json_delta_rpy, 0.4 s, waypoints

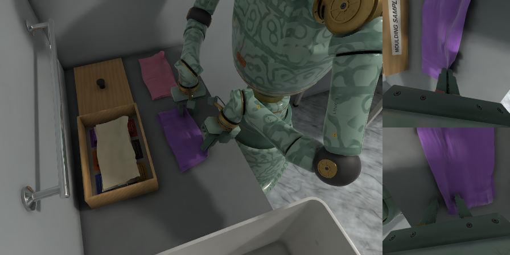R 331 -19 13, 4 -1 -100, 100 -3 4, 40. L 332 157 28, 49 -1 -87, -87 4 -49, 2. Base. Camera 540 583 782, -21 -55 -81, -94 35 -1

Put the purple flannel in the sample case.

{"right": {"position": {"x": 9.8, "y": 0.2, "z": -2.4}, "rotation": {"roll": -0.2, "pitch": -0.4, "yaw": 0.0}, "grip": 0.30}, "left": {"position": {"x": 0.4, "y": 0.1, "z": -0.1}, "grip": 0.00}, "base": {"forward": 0.1, "left": 0.0, "turn_left": 0.0}}
